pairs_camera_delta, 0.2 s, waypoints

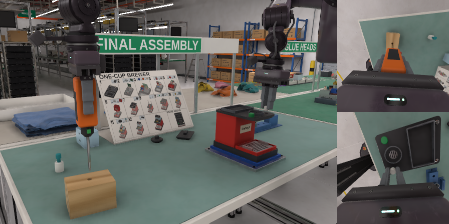R 333 -23 927, -8 98 18, -46 -20 87, 16. L -182 -13 607, -1 97 23, -45 -21 87, 42. Base. Camera 374, 1 -97 -23

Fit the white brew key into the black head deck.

R: position x=+0 y=+7 z=+1 rotation rx=+0.1 ry=+0.0 rz=+0.0 grip=-8 | L: position x=+0 y=-1 z=-1 grip=-10 | base forward=+0 left=+0 turn_left=+0.0
